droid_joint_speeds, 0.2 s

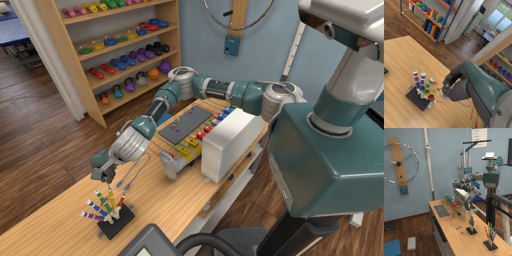R joints 82 40 -87 107 41 -88 101, 600 -103 1022, 13 9 -99, 86 -50 7, 4, tips 16 37 124, 21 55 125, 4 57 125, -13 51 121, -28 53 110. Torso joints 749. Base. Camera 340 265 1577, -4 -73 -68, -100 6 -1

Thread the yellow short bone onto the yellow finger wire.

[-0.04, -0.02, -0.02, -0.02, -0.05, 0.03, 0.02, 1.00, 0.000, 0.000, 0.000, 0.000, 0.000, 0.000, 0.000, 0.000, 0.000, 0.000, 0.000, 0.000, 0.000, 0.000, 0.000, 0.000, 0.000, 0.000, 0.00]
